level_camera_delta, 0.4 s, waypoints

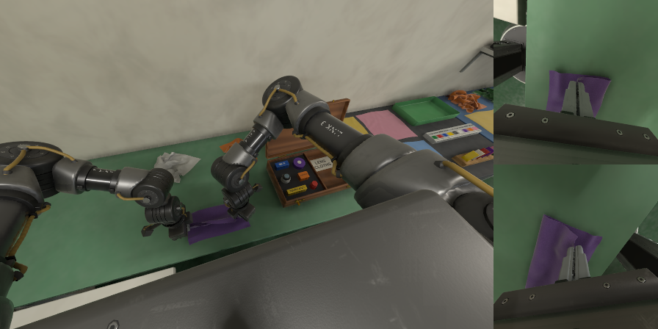R -27 656 209, 0 100 0, 78 0 -62, 2. L -233 663 157, 0 100 0, -28 0 96, 2. Base. Camera 708, 0 83 56, 100 0 0

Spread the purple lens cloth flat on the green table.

R504522487500484500498 L504519487500500500498 B500500500
